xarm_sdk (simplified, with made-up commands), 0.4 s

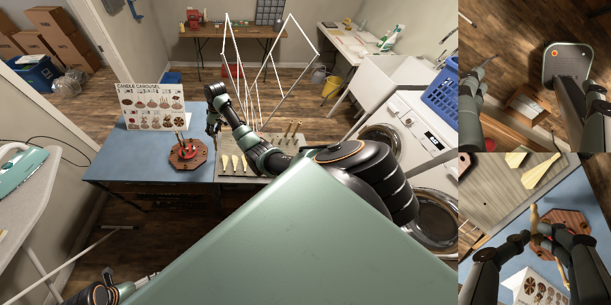R 578 -311 1008, 4 8 -100, -27 96 7, 7, tips 0 -12 146, 12 11 146, -12 13 148. L 225 256 924, 0 4 -100, -3 -100 -4, 126, tips 0 75 145, 12 -74 147, -12 -74 147. Base. Camera 110 -45 1597, 45 -35 -82, -61 -79 0
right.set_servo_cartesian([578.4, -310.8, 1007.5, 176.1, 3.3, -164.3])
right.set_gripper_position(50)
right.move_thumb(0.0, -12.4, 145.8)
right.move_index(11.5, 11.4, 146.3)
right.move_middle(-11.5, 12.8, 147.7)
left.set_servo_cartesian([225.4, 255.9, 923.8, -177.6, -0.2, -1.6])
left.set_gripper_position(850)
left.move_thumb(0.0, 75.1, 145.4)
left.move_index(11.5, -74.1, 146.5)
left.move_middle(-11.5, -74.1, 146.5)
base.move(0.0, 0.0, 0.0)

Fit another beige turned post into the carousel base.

right.set_servo_cartesian([604.1, -216.1, 997.7, 177.4, 6.1, -150.2])
right.set_gripper_position(0)
right.move_thumb(0.0, -3.9, 142.7)
right.move_index(11.5, 8.2, 145.5)
right.move_middle(-11.5, 3.5, 144.4)
left.set_servo_cartesian([225.5, 256.3, 923.7, -177.5, -0.2, -1.6])
base.move(0.1, 0.1, 0.0)
